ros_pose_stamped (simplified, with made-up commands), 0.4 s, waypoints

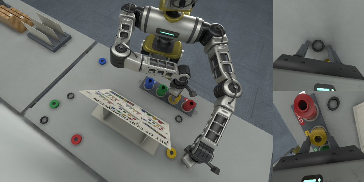R 332 156 67, 9 19 -98, 91 -42 0, 51. L 633 291 15, 13 16 -98, 78 -63 0, 61. Base. Camera 669 -12 744, -40 -9 -91, -30 95 4
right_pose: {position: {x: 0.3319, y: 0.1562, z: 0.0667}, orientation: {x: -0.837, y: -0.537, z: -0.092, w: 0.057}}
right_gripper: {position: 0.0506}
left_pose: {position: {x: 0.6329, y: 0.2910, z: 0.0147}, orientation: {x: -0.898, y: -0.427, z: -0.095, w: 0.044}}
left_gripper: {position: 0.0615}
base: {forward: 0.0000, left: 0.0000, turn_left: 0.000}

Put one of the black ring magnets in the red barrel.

right_pose: {position: {x: 0.3319, y: 0.1564, z: 0.0661}, orientation: {x: -0.836, y: -0.538, z: -0.089, w: 0.055}}
right_gripper: {position: 0.0646}
left_pose: {position: {x: 0.6329, y: 0.2921, z: 0.0160}, orientation: {x: -0.899, y: -0.427, z: -0.090, w: 0.044}}
left_gripper: {position: 0.0303}
